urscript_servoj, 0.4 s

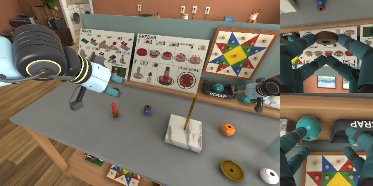R joints 88 91 -91 89 67 -51 -55, 526 -622 101, 59 -32 -74, 48 88 0, 57, tips 19 -36 131, 19 37 131, -19 37 131, -19 -36 131. L joints 123 39 -98 114 -88 54 129, 487 -10 269, 51 -49 -71, 69 72 0, 29, tips 19 22 130, 19 -23 131, -19 -6 125, -19 6 125. Torso joints 573. Base. Head -11 38. Camera 137 -19 506, 77 -16 -61, -20 -98 0
servoj([1.5373, 1.5953, -1.5832, 1.5584, 1.1757, -0.8822, -0.9608]) # right
rq_move(125) # right
set_thumb([0.019, -0.036, 0.131]) # right
set_index([0.019, 0.037, 0.131]) # right
set_middle([-0.019, 0.037, 0.131]) # right
set_ring([-0.019, -0.036, 0.131]) # right
servoj([2.1493, 0.6739, -1.7130, 1.9977, -1.5358, 0.9361, 2.2545]) # left
rq_move(188) # left
set_thumb([0.019, 0.022, 0.130]) # left
set_index([0.019, -0.023, 0.131]) # left
set_middle([-0.019, -0.006, 0.125]) # left
set_ring([-0.019, 0.006, 0.125]) # left
set_torso([0.573])
set_base([0.000, 0.000, 0.0000])
set_head([-0.2004, 0.6600])

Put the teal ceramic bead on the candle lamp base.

servoj([1.5248, 1.7111, -1.5847, 1.5977, 1.2266, -0.8460, -1.0380]) # right
set_thumb([0.018, -0.037, 0.131]) # right
servoj([2.1535, 0.6721, -1.7072, 1.9887, -1.5240, 0.9433, 2.2462]) # left
rq_move(222) # left
set_thumb([0.019, 0.003, 0.123]) # left
set_index([0.019, 0.008, 0.118]) # left
set_middle([-0.019, 0.006, 0.120]) # left
set_ring([-0.019, -0.006, 0.119]) # left
set_torso([0.569])
set_base([0.000, 0.000, 0.0003])
